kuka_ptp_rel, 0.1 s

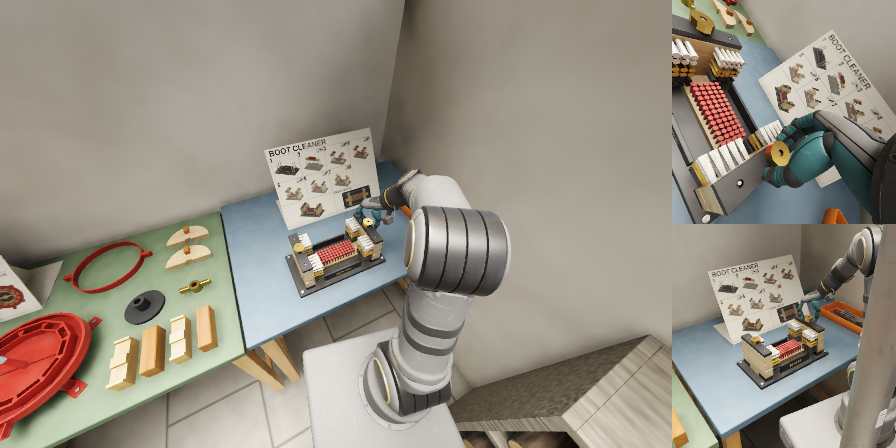R joints 0 8 -25 114 47 47 -85, 463 -73 141, -1 -1 -100, 85 52 -2, 39, tips 13 14 104, 20 65 106, 5 65 106. Torso joints 507. Base. Camera 16 140 658, 66 -16 -74, -23 -97 0

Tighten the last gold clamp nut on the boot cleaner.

PTP_REL {A1 1.93, A2 4.75, A3 1.38, A4 -6.40, A5 -1.69, A6 8.53, A7 -7.42}
GRIP(39.3)
